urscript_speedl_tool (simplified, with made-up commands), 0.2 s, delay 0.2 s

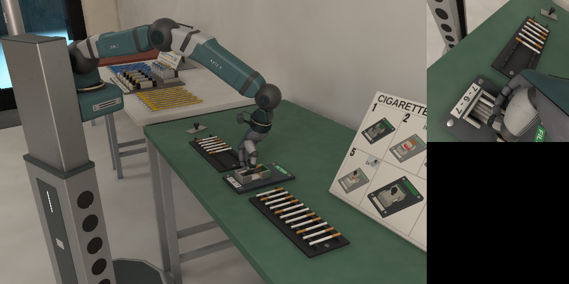R 71 565 1107, -3 88 -48, -36 44 82, 0, tips 18 37 106, 19 53 108, 6 44 69. Base. Camera 590, -2 38 92, 100 6 0

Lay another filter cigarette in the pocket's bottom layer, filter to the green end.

speedl(in_tool([-0.001, 0.004, 0.008, 0.00, 0.00, 0.00]), a=5)
rq_move(255)
set_thumb([0.000, 0.000, 0.000])
set_index([0.000, 0.000, 0.000])
set_middle([0.000, 0.000, 0.000])
set_base([0.000, 0.000, 0.00])
